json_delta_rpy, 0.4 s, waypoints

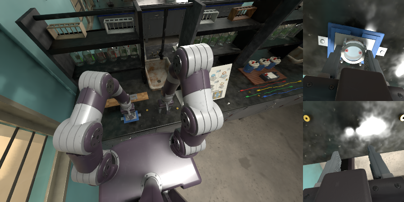R 323 -190 114, 1 0 -100, 0 -100 0, 58. L 380 64 43, -1 1 -100, 0 -100 -1, 49. Base. Camera 10 -18 778, 52 -13 -84, -24 -97 0

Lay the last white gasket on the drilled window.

{"right": {"position": {"x": -0.3, "y": 0.0, "z": 0.1}, "rotation": {"roll": 0.2, "pitch": 0.3, "yaw": 0.0}}, "left": {"position": {"x": -0.1, "y": -0.1, "z": -5.8}, "rotation": {"roll": -0.6, "pitch": 0.0, "yaw": -0.2}, "grip": 0.48}, "base": {"forward": 0.5, "left": 0.2, "turn_left": 0.0}}
